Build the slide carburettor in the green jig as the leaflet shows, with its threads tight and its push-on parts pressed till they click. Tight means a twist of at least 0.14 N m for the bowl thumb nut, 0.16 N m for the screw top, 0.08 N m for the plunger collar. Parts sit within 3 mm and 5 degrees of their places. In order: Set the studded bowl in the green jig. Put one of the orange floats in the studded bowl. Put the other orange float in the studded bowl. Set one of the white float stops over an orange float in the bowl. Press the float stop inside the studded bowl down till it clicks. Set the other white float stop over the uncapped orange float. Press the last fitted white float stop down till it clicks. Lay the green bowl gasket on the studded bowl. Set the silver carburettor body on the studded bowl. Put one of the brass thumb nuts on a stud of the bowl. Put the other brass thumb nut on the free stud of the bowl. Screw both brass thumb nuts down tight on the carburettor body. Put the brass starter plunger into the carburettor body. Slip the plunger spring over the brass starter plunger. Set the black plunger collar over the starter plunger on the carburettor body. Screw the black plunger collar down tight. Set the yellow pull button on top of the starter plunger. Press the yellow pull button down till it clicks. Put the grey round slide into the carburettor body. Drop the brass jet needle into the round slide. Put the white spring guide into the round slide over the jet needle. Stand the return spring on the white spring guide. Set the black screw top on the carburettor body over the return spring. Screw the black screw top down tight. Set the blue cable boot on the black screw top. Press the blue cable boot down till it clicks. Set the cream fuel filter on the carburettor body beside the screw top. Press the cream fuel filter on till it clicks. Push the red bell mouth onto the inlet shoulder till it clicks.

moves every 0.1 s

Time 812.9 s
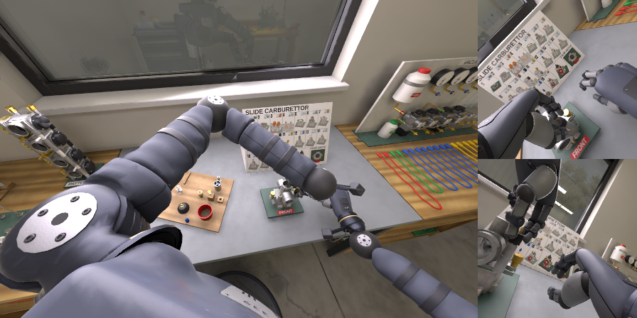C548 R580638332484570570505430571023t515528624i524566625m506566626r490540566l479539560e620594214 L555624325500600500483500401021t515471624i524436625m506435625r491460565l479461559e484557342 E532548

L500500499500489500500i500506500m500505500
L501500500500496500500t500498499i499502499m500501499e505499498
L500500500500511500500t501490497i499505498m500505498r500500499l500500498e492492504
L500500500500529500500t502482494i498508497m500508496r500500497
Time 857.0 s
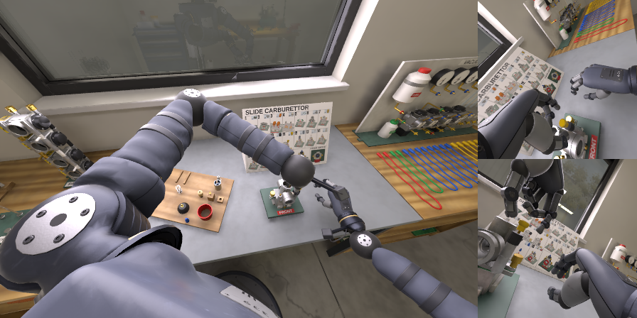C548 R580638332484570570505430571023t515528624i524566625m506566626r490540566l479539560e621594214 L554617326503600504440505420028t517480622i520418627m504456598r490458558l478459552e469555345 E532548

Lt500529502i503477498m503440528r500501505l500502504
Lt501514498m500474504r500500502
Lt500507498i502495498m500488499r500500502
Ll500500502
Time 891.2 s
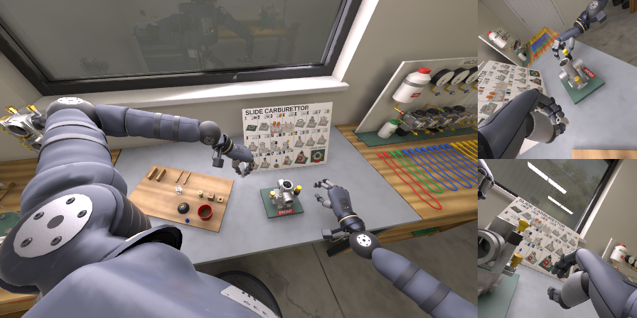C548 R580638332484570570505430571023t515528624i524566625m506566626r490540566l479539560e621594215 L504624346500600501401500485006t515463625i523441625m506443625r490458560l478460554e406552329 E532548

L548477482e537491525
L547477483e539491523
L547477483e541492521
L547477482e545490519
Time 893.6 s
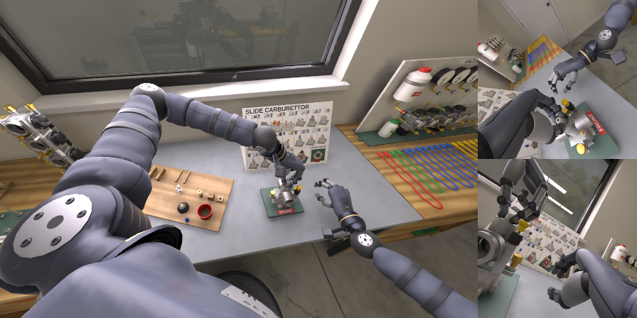C548 R580637332484570570505430571023t515528624i524566625m506566626r490540566l479539560e621593215 L545618331502600496401501485006t514463624i524441625m506443625r490458559l478460553e444551346 E532548

hold
L500500500
hold
Lt500496499m500502499
Lt500499500i500501500m500501500
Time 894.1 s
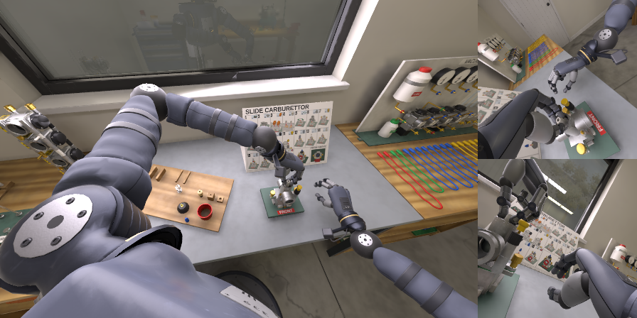C548 R580637332484570570505430571023t515528624i524566625m506566626r490540566l479539560e621593215 L545619331502600496401501485006t514463624i524441625m506443625r490458559l478460553e444552346 E532548

Lt500501500i500499500m500499500
Lt500502500i500498500m500498500
Lt500503500i500497500m500497500
hold
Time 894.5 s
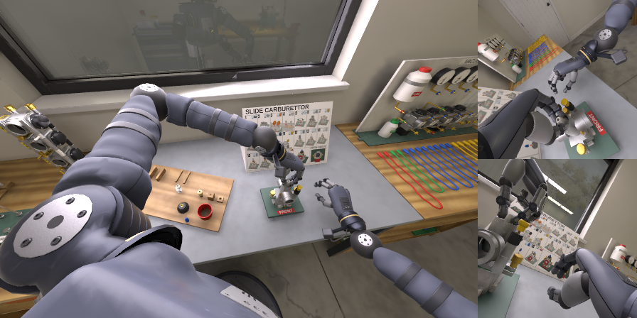C548 R580637332484570570505430571023t515528624i524566625m506566626r490540566l479539560e621593215 L545619331502600496401501485008t515464624i524439625m506441625r490458559l478460553e444552346 E532548

Lt500503500i500498500m500498500
Lt500503500m500498500
Lt500504501
Lt500504501i500499500m500498501
L500499500
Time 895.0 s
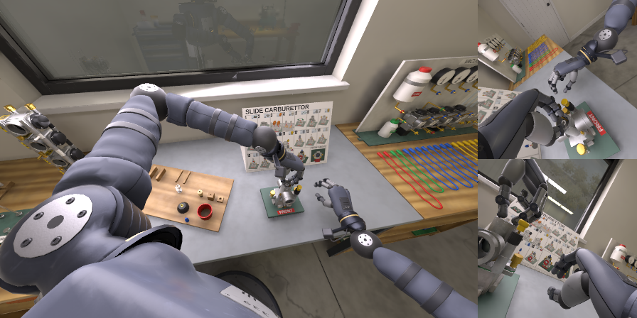C548 R580637332484570570505430571023t515528624i524566625m506566626r490540566l479539560e621593215 L545619331502600496401501485011t515465624i524437625m506440624r490458559l478460553e444552346 E532548

L499495500t500504501i500501500m500498501
L499490500t500504501i500502500
L500492500r500500502l500500502
Lt501500500r500500503l500500503
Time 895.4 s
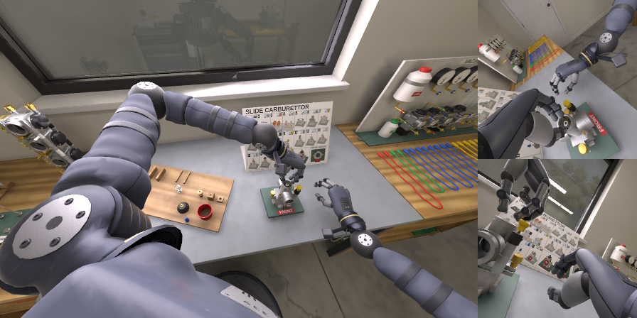C548 R580637332484570570505430571023t515528624i524566625m506566626r490540566l479539560e621593215 L545616331502600496401501484015t514468625i524439625m506438625r490458559l478460554e443550346 E532548

Lr500500504
Ll500500503
L500498500t500504500i500495501m500496500r500500502l501500502
L499491500t500507500i500492501m500492500r500500502e498491500
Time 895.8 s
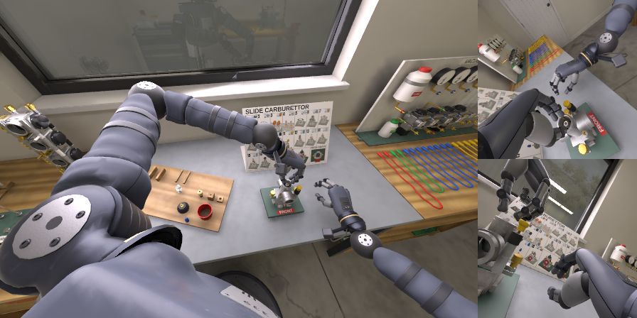C548 R580637332484570570505430571023t515528624i524566625m506566626r490540566l479539560e621593215 L545616331502600496401501485016t515469624i524438625m506438625r490459563l478460557e443550346 E532548

L497483500t500507500l501500501
L488481501i500496500r500500502
L476484502r500501501l500501501
L462495503r500501501
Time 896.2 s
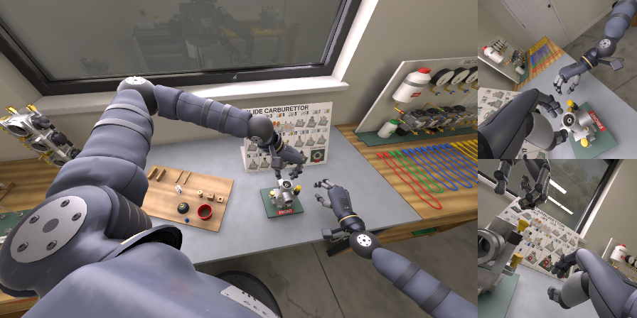C548 R580638332484570570505430571023t515528624i524566625m506566626r490540566l479539560e620594215 L540610331502600496401501485030t515475624i524431626m506431625r490459565l478460558e437547344 E532548

L452507504501500500500r500501501
L448515504l501500501
L448515505
L448515505500500501500
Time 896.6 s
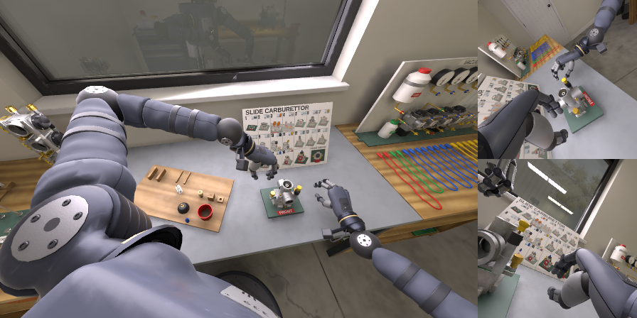C548 R580638332484570570505430571023t515528624i524566625m506566626r490540566l479539560e621594214 L522613333502600497401502485030t515476624i524431626m506430625r490460566l479461559e416550336 E532548

L449515504
L449515504
L448515504501500501500
L448515504
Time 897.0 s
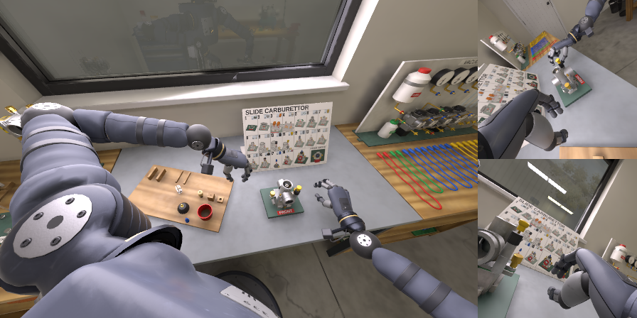C548 R580638332484570570505430571023t515528624i524566625m506566626r490540566l479539560e621594214 L497620335501600498401501484030t515476624i524431626m506430625r490460566l479461560e396552321 E532548

L448515505
L449515506
L448516505e476501459
L448515505501501501500e480503459
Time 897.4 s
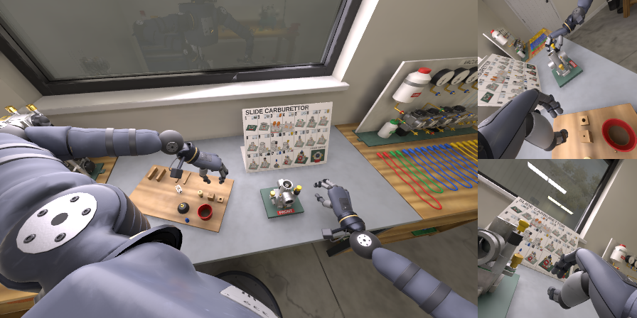C548 R580638332484570570505430571023t515528624i524566625m506566626r490540566l479539560e621594215 L475627337501600498401501484030t515476624i524431626m506430625r490460566l479461560e383552303 E532548

L449514504e482503461
L449515504e486501465
L449516505501500501500e489502468
L452514505
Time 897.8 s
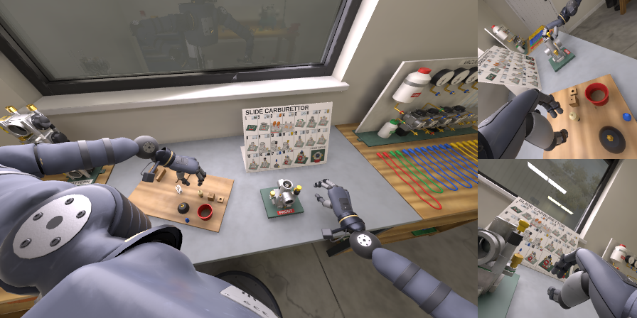C548 R580638332484570570505430571023t515528624i524566625m506566626r490540566l479539560e621594215 L453633339501600499401500484030t515476624i524431626m506430625r490460566l479461560e377554288 E532548

L457512504
L465510503
L474507503
L485504502
